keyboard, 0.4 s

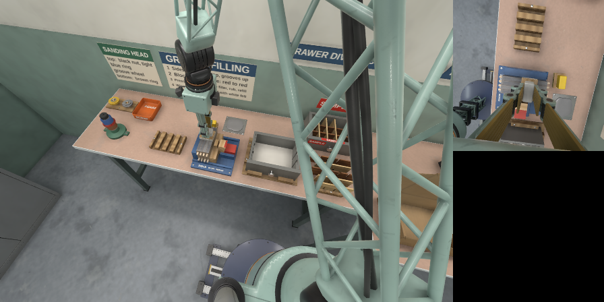R -85 627 494, 0 100 0, 24 0 97, 24. Camera 761, 0 85 53, 100 0 0

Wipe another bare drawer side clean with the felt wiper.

> a13 r2 s61 i1 x13
